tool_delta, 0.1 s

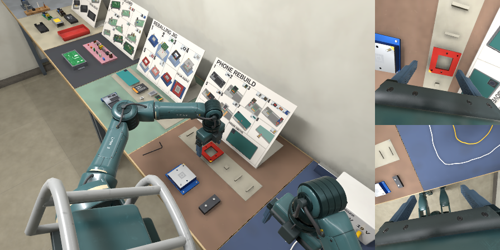R 240 618 213, 0 100 0, 59 0 -81, 110. L 98 826 648, 0 100 0, 77 0 64, 96. Base. Camera 890, 1 73 68, 100 -1 0

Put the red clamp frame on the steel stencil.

R500500500 L502516504499500500500 B500500500
